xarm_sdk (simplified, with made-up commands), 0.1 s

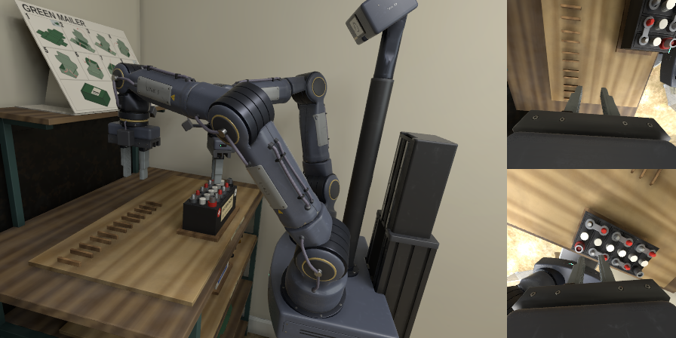R 365 30 179, 1 0 -100, 48 -88 0, 25. L 535 160 205, 0 -1 -100, -100 1 0, 34. Base. Camera 131 786 449, 16 -94 -29, -98 -20 10
right.set_servo_cartesian([365.2, 29.7, 179.3, 179.9, -0.4, 28.9])
right.set_gripper_position(196)
left.set_servo_cartesian([534.7, 160.4, 204.6, -179.8, -0.4, -90.5])
left.set_gripper_position(265)
base.move(0.0, 0.0, 0.0)

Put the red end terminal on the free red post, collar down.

right.set_servo_cartesian([370.5, -25.8, 203.7, 179.8, -0.3, 28.8])
right.set_gripper_position(466)
left.set_servo_cartesian([534.8, 159.9, 204.6, -179.8, -0.3, -90.4])
base.move(0.1, 0.0, 0.0)
